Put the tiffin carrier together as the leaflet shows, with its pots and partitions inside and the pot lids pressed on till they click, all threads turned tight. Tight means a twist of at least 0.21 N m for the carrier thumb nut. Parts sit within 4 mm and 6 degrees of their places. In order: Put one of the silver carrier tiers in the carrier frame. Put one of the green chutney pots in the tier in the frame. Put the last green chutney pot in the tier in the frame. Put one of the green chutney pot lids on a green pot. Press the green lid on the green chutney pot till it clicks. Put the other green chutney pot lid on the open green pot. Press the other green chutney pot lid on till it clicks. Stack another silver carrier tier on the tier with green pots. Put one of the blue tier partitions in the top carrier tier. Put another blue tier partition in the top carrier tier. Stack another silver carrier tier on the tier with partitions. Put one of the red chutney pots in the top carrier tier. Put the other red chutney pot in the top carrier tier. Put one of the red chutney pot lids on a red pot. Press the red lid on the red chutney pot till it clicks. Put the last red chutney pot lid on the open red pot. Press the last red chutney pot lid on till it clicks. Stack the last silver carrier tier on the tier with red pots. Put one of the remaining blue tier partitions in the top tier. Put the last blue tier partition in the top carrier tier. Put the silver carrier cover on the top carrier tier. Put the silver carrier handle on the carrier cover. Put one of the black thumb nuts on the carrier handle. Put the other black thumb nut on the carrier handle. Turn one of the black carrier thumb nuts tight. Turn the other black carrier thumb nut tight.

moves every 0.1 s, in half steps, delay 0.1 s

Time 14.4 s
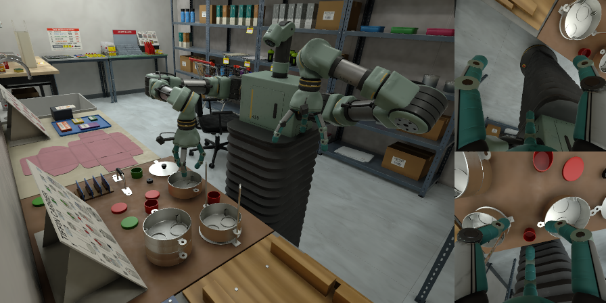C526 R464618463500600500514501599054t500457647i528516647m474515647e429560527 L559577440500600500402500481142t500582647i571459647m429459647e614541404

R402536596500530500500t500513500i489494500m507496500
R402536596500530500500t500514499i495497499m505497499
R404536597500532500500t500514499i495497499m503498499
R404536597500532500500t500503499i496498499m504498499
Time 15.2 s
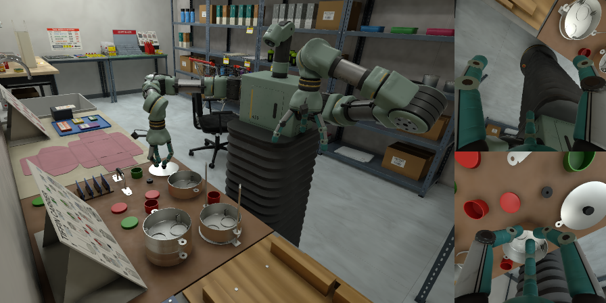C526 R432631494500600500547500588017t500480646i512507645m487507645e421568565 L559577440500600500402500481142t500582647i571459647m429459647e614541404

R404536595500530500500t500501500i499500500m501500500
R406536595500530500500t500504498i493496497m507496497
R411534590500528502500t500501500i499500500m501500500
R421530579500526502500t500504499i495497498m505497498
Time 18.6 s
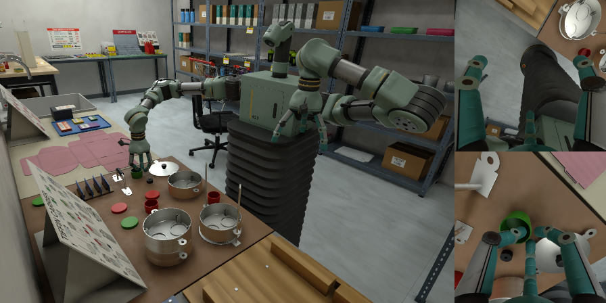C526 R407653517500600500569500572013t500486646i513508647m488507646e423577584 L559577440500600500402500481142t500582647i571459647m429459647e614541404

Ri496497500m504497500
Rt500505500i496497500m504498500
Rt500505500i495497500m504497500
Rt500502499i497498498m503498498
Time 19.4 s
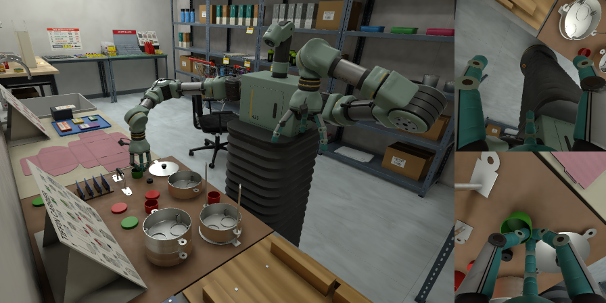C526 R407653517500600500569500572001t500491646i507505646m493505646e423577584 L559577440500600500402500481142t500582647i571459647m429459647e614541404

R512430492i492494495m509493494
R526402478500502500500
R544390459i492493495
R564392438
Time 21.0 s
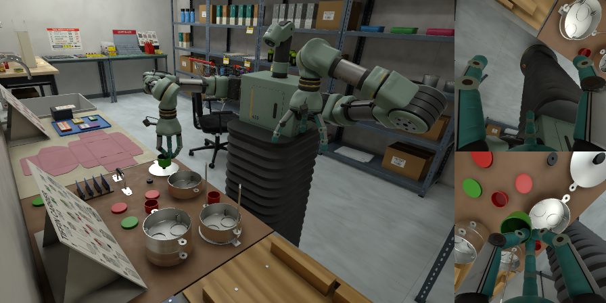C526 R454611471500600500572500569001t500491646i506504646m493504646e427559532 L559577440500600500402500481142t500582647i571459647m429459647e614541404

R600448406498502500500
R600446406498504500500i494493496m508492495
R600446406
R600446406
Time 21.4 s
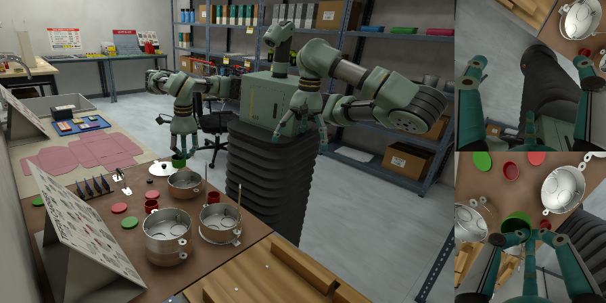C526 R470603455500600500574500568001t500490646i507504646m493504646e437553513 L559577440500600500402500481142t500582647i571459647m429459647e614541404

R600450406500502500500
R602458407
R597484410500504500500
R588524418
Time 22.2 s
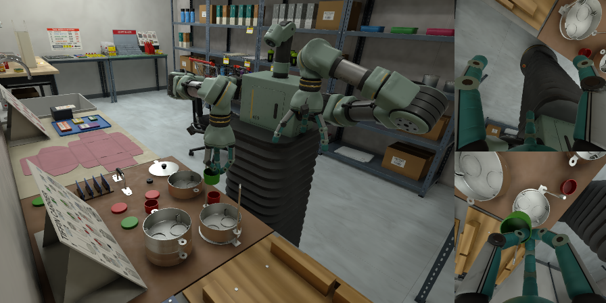C526 R498607428500600501575499566001t500490646i507504646m493504646e461557488 L559577440500600500402500481142t500582647i571459647m429459647e613541404

R501638504
R501630504
R501602504
R501562504
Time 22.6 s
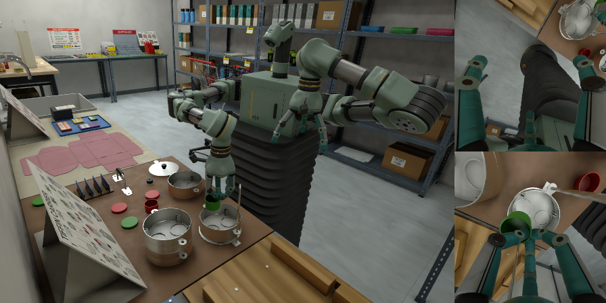C526 R498630428500600501576499564001t500490646i507503646m493504646e461572488 L559577440500600500402500481142t500582647i571459647m429459647e614541404

hold
hold
hold
Ri496494497m507492495
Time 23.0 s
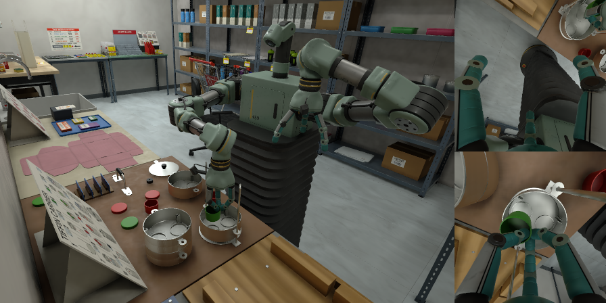C526 R498635428500600500576500564001t500490646i507503646m493504646e461575488 L559577440500600500402500481142t500582647i571459647m429459647e614541404

hold
hold
R499496504
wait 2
R499526506497502504500
R499556506495502507500
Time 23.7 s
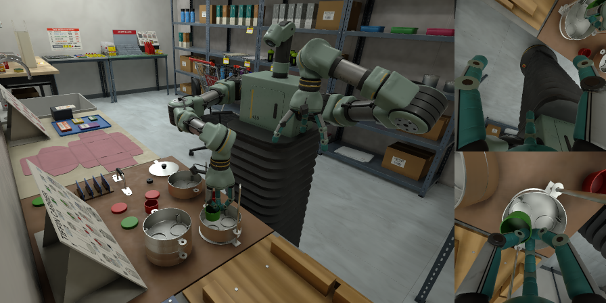C526 R498635428500600500577500564001t500490646i507504646m493504646e461575488 L559577440500600500402500481142t500582647i571459647m429459647e614541404

R501574508495500507500
R499570506
R499554504
R499540504
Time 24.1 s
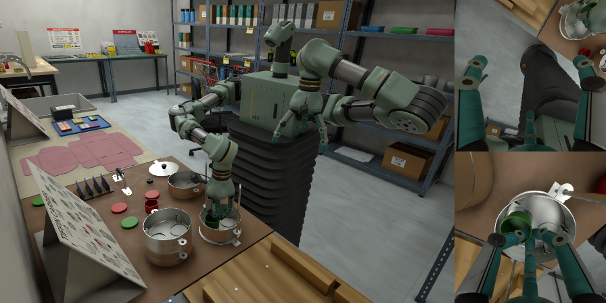C526 R498647428497600498577504564001t500490646i507504646m493504646e461582489 L559577440500600500402500481142t500582647i571459647m429459647e614541404

R502524502
hold
Rt499511494i497494497m507491494
R499498504
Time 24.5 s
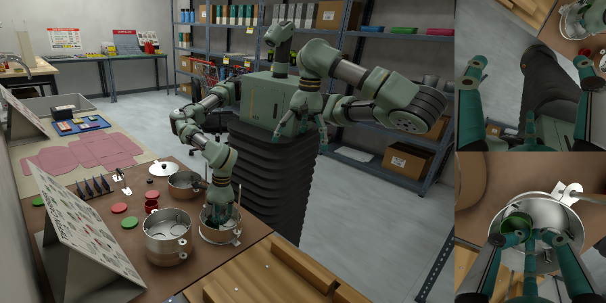C526 R498650428497600498577504564001t500490646i507504646m493503646e462584489 L559577440500600500402500481142t500582647i571459647m429459647e614541404

hold
R499498504
hold
Rt499508496i498495498m505494496
Rt500503499i499498500m502498499
R500496502t500499500i501500500m499500500
Rt500498500i502501500m498501500
R500492502t500497500i503502500m497501500
R501470504t500496500i504502500m496502500
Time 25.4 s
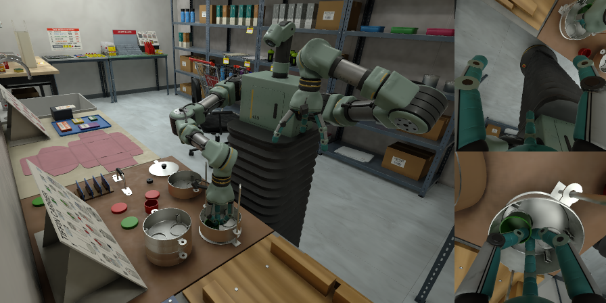C526 R498650428497600498577504564004t500488647i508504646m492504646e462584489 L559577440500600500402500481142t500582647i571459647m429459647e614541404

R501440504t500494499i507504500m493504500e497468495
R501402508e493448495
R502378513t500498500e488426498
R507368532e481418505
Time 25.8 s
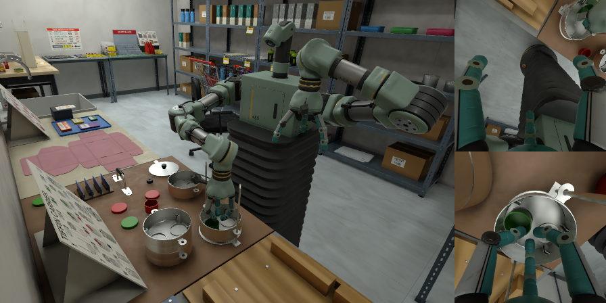C526 R498641429497600498577504564018t500482646i514508646m486508646e460577489 L559577440500600500402500481142t500582647i571459647m429459647e614541404

R513374553500498500500
R520390581500486500500
R524410602502470500500
R529434621502458500500
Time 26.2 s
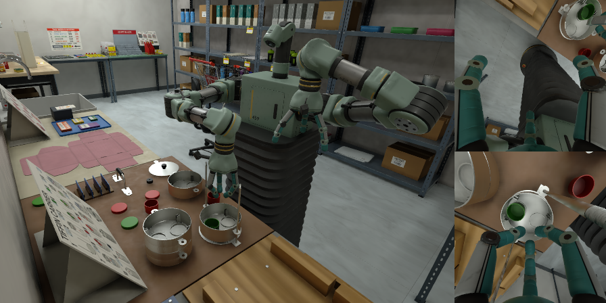C526 R500621437497600497574504567019t500482647i515509646m484508646e454565492 L559577440500600500402500481142t500582647i571459647m429459647e613541404

R529452631504452501500
R518468637504450499500
R502480638504450499500
R474496635504450499500
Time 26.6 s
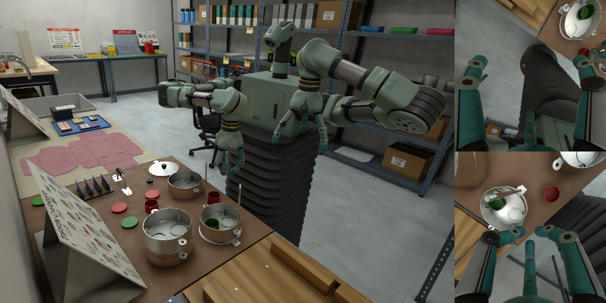C526 R504613457497600497554504584019t500482647i515509646m484509646e447560500 L559577440500600500402500481142t500582647i571459647m429459647e614541404

R449510627504450499500e428512585
R421524610504450499500
R404534595504450499500
R392542580502452500500
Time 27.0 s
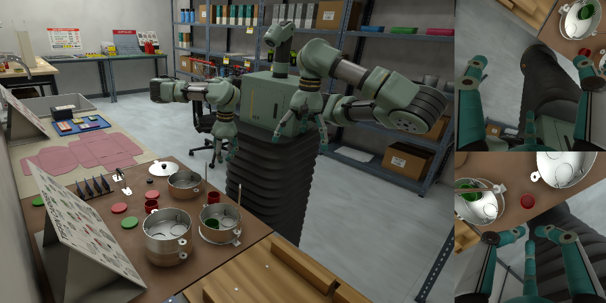C526 R496615477498600498529502596019t500482647i515509646m484509646e434562515 L559577440500600500402500481142t500582647i571459647m429459647e614541404

R389544576502452500500
R386544571502452500500
R386544571502450498500
R386544571502450498500
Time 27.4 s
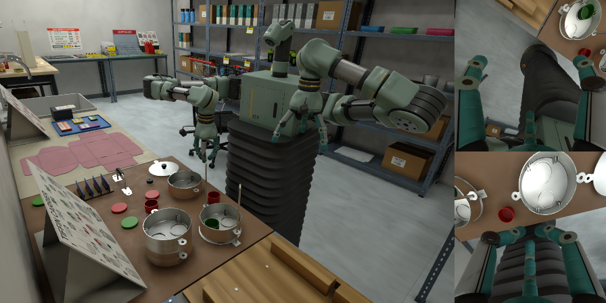C526 R477623489499600499502501600019t500482647i515509646m484509646e424563538 L559577440500600500402500481142t500582647i571459647m429459647e614541404

R386544571502450500500
R386544571500450500500
R386544569500452500500
R393542566500454500500
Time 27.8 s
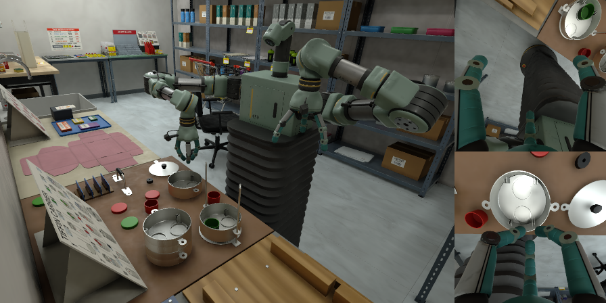C526 R459630500500600499474500597019t500482647i515509646m484509646e421564562 L559577440500600500402500481142t500582647i571459647m429459647e614541404

R406536558502460500500
R436524539502472500500
hold
R491502506
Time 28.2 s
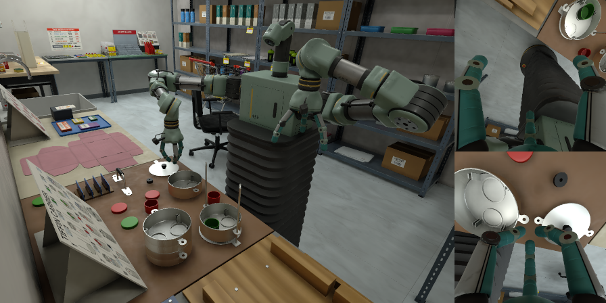C526 R444636509500600500455500589019t500482647i515509646m484509646e421565574 L559577441500600500402500481142t500582647i571459647m429459647e614541404

R500498502500498502500
hold
hold
hold
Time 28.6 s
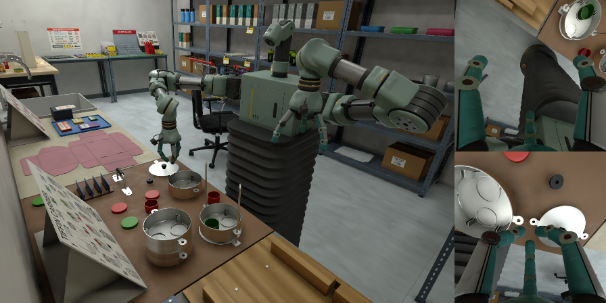C526 R443636509500600500453500589019t500482647i515509646m484509646e421565575 L559577440500600500402500481142t500582647i571459647m429459647e614541404

hold
hold
R504498499
hold
hold
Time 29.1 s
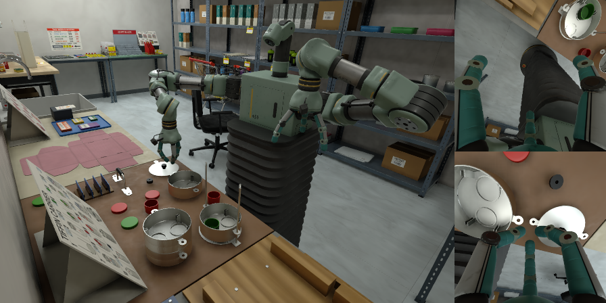C526 R443636509500600500454500589019t500482647i515509646m484509646e421565574 L559577440500600500402500481142t500582647i571459647m429459647e614541404

hold
hold
B500499502
B499496509
B497492520
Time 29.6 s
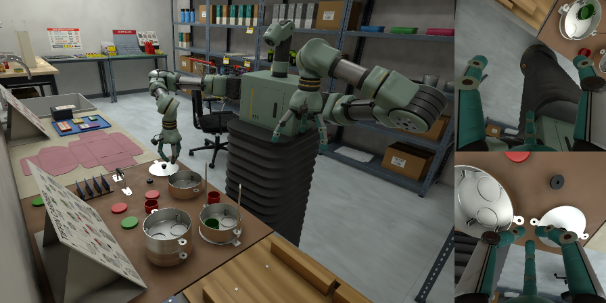C526 R444636508500600500453500588019t500482647i515509646m484509646e421565574 L559577441500600500402500481142t500582647i571459647m429459647e615541405

B496487531
B495482542
B494477552
B493473561
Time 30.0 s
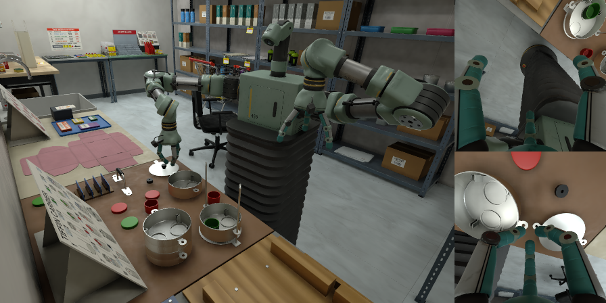C526 R444636503500600500445500584019t500482647i515509646m484509646e414565564 L565577446500600500404500472142t500582647i571459647m429459647e625541417

B492470568
B492468575
B491465581
R500498502 B491463585
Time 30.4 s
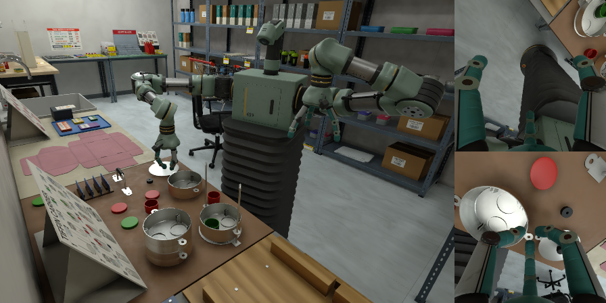C526 R444636492500600500430500572019t500482647i515509646m484509646e403565546 L574577459500600500411500454142t500582647i571459647m429459647e639541444

B491462587
B491462588
B491462588
B491462586
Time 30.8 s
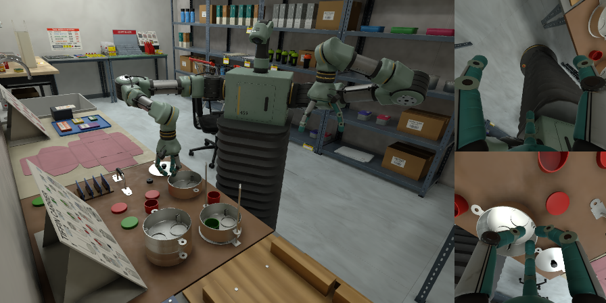C526 R449636479500600500415500553019t500482647i515509646m484509646e396565521 L582577478500600500425500434142t500582647i571459647m429459647e649541478

B491464583
B491466578
B492469572
B493472564
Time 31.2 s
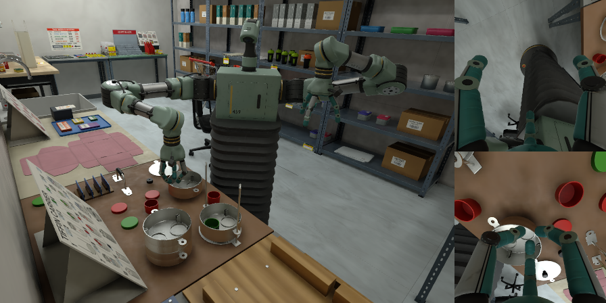C526 R455636467500600500406500533019t500482647i515509646m484509646e394565497 L586577496500600500441500419142t500582647i571459647m429459647e651541511

B494476556
B495480546
B496485536
B497489525
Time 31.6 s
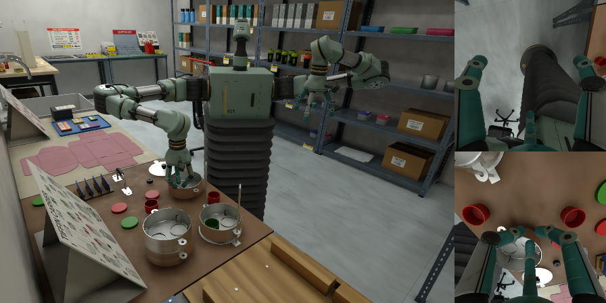C526 R461636460500600500402500519019t500482647i515509646m484509646e396565483 L585577508500600500454500411142t500582647i571459647m429459647e649541530

B498494514
hold
hold
hold
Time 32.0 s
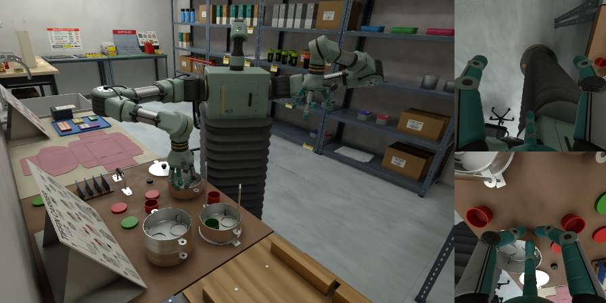C526 R462636459500600500401500515019t500482647i515509646m484509646e396565480 L585577511500600500457500410142t500582647i571459647m429459647e648541534

hold
hold
hold
R463500502500514500500
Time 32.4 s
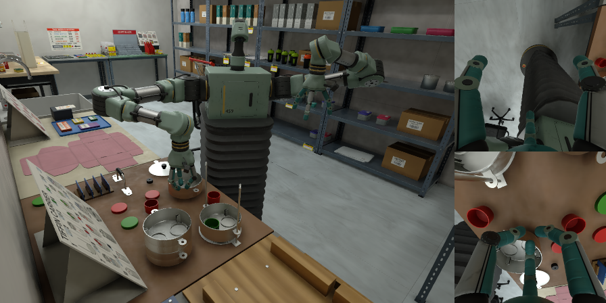C526 R462636459500600500401500515019t500482647i515509646m484509646e396565480 L586577511500600500457500410142t500582647i571459647m429459647e648541534

R429500499500526500500
R393502497500540500500
R379502497500546500500
R370504497500550500500
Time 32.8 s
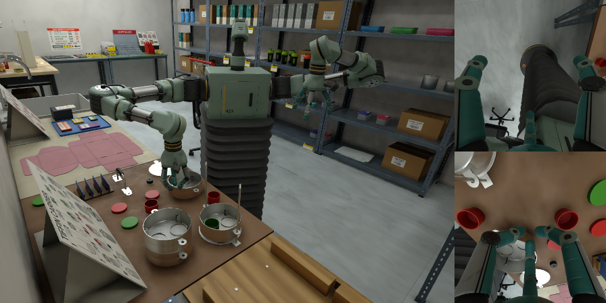C526 R452637459500600500404500529019t500482647i515509646m484509646e387566490 L586577511500600500457500410142t500582647i571459647m429459647e648541534

R370504497500550500500
R371504495500550500500
R373502496498550500500
R373502496500550502500
